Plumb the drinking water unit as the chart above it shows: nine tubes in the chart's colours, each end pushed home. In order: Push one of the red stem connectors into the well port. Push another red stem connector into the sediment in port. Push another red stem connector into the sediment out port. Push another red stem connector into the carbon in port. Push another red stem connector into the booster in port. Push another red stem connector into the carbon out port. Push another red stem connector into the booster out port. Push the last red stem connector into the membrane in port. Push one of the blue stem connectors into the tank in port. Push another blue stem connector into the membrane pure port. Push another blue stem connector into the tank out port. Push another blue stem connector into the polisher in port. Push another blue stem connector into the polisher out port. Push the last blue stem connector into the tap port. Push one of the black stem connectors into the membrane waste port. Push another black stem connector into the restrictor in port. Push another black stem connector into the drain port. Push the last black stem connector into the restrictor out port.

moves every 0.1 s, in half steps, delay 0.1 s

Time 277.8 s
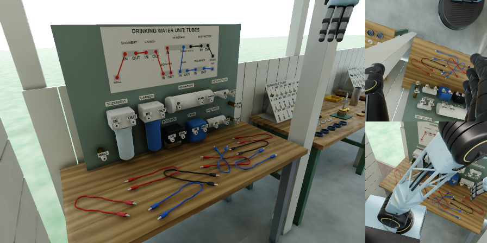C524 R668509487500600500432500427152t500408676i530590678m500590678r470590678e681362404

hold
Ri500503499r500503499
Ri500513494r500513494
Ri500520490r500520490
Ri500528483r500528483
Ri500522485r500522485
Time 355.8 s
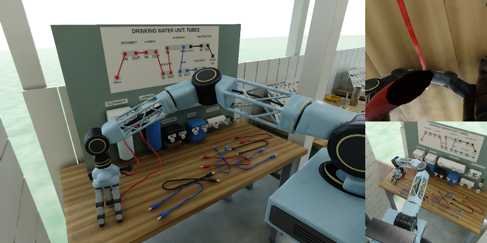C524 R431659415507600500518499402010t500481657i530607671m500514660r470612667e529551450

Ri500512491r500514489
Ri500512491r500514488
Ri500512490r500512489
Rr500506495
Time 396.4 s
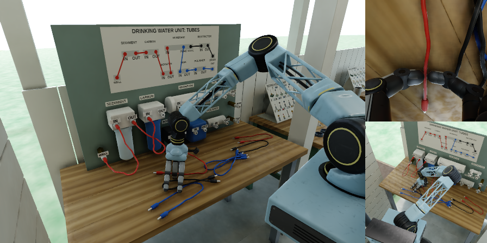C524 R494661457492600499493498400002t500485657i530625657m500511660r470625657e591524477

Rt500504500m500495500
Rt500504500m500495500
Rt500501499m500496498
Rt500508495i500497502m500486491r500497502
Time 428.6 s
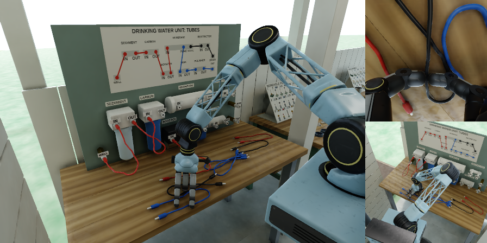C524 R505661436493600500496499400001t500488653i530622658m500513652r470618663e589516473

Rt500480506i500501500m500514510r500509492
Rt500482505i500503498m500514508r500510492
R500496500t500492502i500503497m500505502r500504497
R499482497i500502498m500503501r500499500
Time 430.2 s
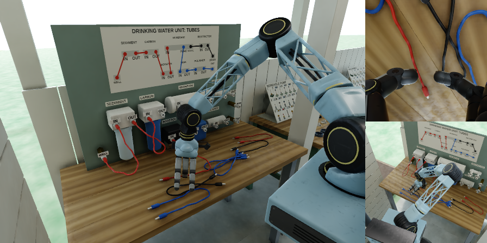C524 R505649446492600500496500400026t500474658i530623659m500523660r470625657e598509471

R442488500500482504500
R427488498500468507500e474534512
R420484501500464507500
R414478499500470504500
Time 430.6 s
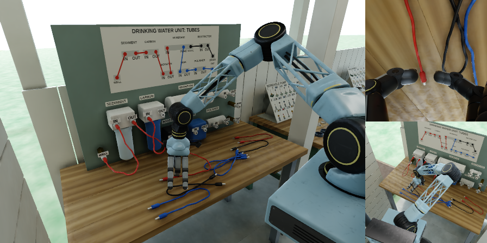C524 R491646446488599498515500401026t500474658i530623659m500523660r470625657e593515473

R426488495500478500500
R451514496501486498500
R479526499
R493516503
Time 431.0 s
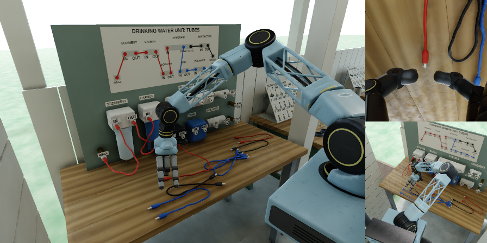C524 R480647446489599497526500404026t500474658i530623659m500523660r470625657e584520473

R500502500e506508506
Re506508506
hold
R502504501
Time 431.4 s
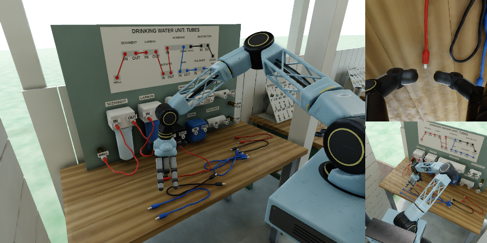C524 R480648446489599497526500403026t500474658i530623659m500523660r470625657e584521474

R511520502498498499500
R521540504497496501500
R521550504497494501500
R515548502
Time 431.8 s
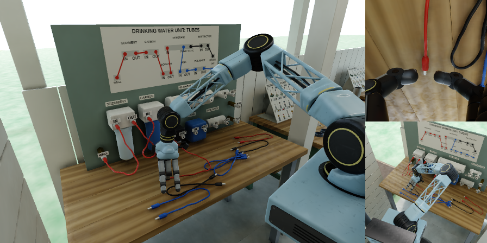C524 R483653446489599496528499404026t500474658i530623659m500523660r470625657e585523475

R507542500
R503536499e492522505
R502520501e493516503
Re497506501
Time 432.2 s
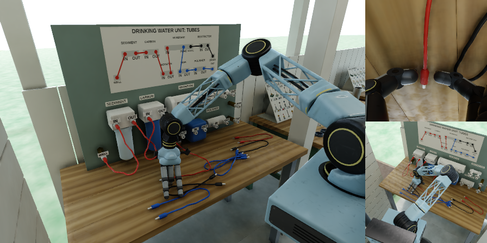C524 R484660446489599494529498404026t500474658i530625657m500523660r470625657e584528476

R501508498i500501499
hold
hold
Rt500502500i500499501m500496500
Rt500504500m500495500
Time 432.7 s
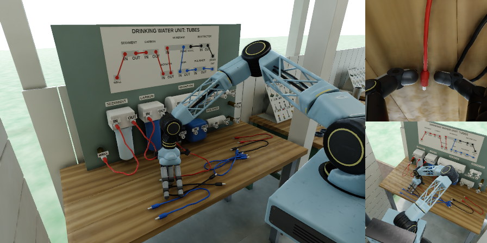C524 R484660446490599494529497404025t500475657i530626656m500523660r470625657e585529477

Rm500495500
Rt500504501m500495500
Rm500495500
Rt500503500m500495500
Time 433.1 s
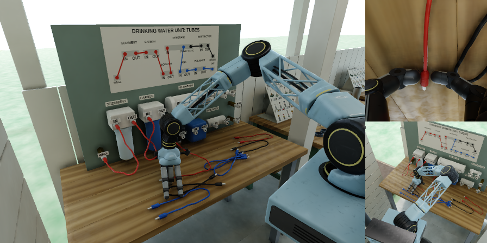C524 R484660446490599494529497404014t500479658i530626656m500516660r470625657e585529477

Rt500503500m500495500
Rt500502499i500498502m500495498r500499501
Rt500508496i500495505m500485492r500496503
Rt500515492i500491508m500476485r500493506
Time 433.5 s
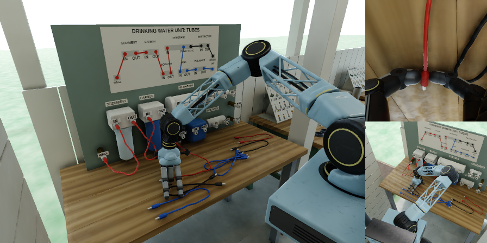C524 R484661446490599494529497404010t500480657i530626656m500514660r470623658e585529477

Rt500516491m500474483r500492506
Rt500516491i500491508r500492506
Rt500516491i500490508r500492506
Ri500490508r500492505
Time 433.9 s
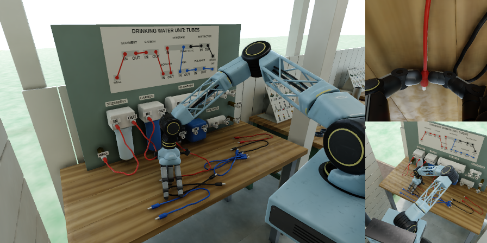C524 R484661446490599493529496404008t500481657i530625657m500512659r470615665e585530477

Rt500516491m500475483r500492505
Ri500501498r500508494
Rr500514489
Ri500501499r500514489
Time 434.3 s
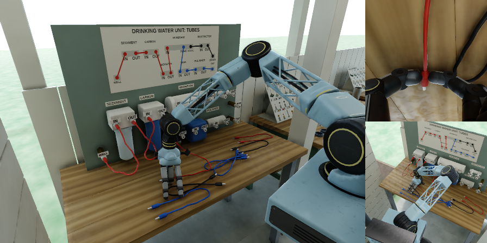C524 R484661446490599493529496404008t500482657i530626655m500513659r470613666e585530477

Rr500512489
Rr500506495
hold
hold
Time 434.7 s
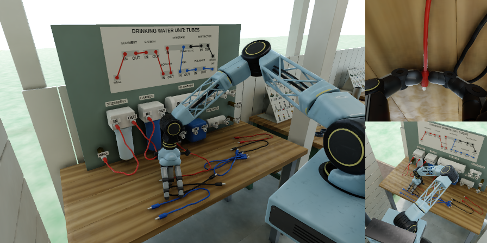C524 R484661446489599494529498404008t500482657i530628654m500513659r470627654e584529477

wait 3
R501476503
R504446505502504501500e522466495
R518420516495512501500
R535414531485522502500
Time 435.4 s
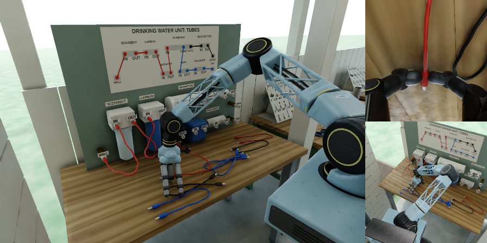C524 R484656447489599495528498404008t500482657i530627655m500513659r470627655e586526476

R550416549476532504500e614482513
R558418559471540506500e633498515
R560418562466544505500
R553414563465546507500
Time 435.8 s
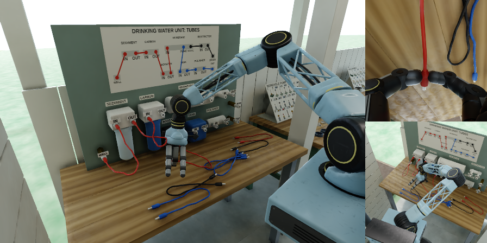C524 R493639454484597485508486401008t500482657i530626655m500513659r470627655e607521478

R539406559466546505500
R525400555469546505500e586498493
R507400554472550504500e565490490
R491408550474556505500
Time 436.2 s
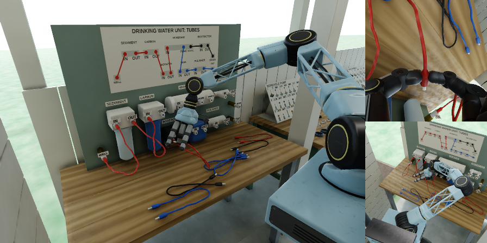C524 R501620466473592471478465409008t500482657i530626655m500513659r470627655e629520477

R472426546478562505500
R459446541484564504500
R449460542487564502500
R447468545489558503500
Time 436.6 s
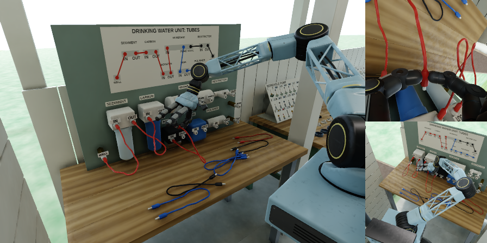C524 R495604476456586473442450435008t500482657i530626655m500513659r470627655e633510472

R452480548493540503500
R463490545498520503500e473500502
R477496530e484510507
R491500511502502501500e493506503
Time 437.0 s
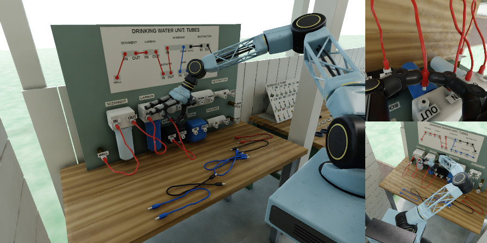C524 R486600486450584481429447453008t500482657i530626655m500513659r470627655e627507472

hold
hold
hold
R500500500
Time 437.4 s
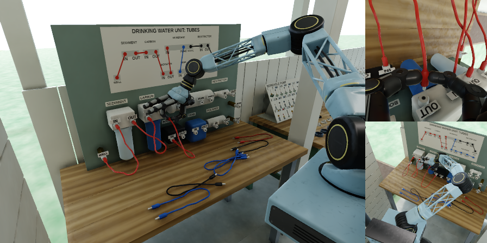C524 R485600486450584482429447453008t500482657i530626655m500513659r470627655e627507471

hold
R494498510500500496500
R488494521502502489500
R484494523
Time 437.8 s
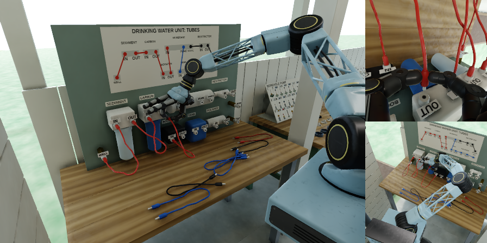C524 R484600488452586482427450453008t500482657i530626655m500513659r470627655e624507471

R489498519501500494500
R494500517
R492500516
R493500508
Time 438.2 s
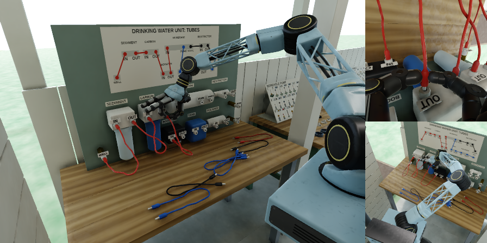C524 R482600492454587483426452453008t500482657i530626655m500513659r470627655e621507472

R496500502
hold
hold
hold
